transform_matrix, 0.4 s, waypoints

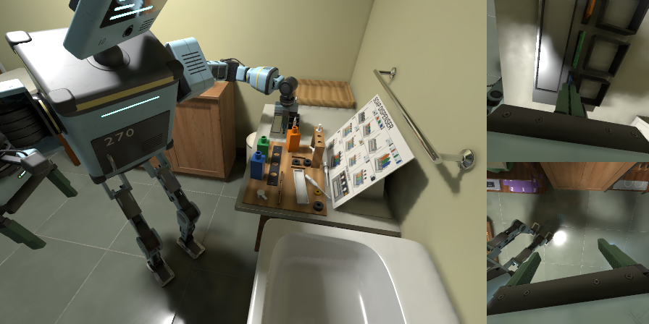R 363 -274 296, 10 12 -99, 75 -66 -1, 110. L 258 663 43, 1 1 -100, 84 54 1, 2. Base. Camera 823 -210 657, -54 54 -64, 72 70 -1
right matrix: 0.650 0.753 0.100 0.363 0.743 -0.658 0.123 -0.274 0.159 -0.006 -0.987 0.296; gripper: 0.110
left matrix: -0.539 0.842 0.009 0.258 0.842 0.539 0.012 0.663 0.005 0.014 -1.000 0.043; gripper: 0.002
base: 0.000 0.000 0.000

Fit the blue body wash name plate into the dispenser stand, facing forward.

right matrix: 0.650 0.753 0.100 0.363 0.743 -0.658 0.123 -0.273 0.159 -0.006 -0.987 0.296
left matrix: -0.539 0.842 0.009 0.258 0.843 0.539 0.003 0.663 -0.002 0.009 -1.000 0.043; gripper: 0.017
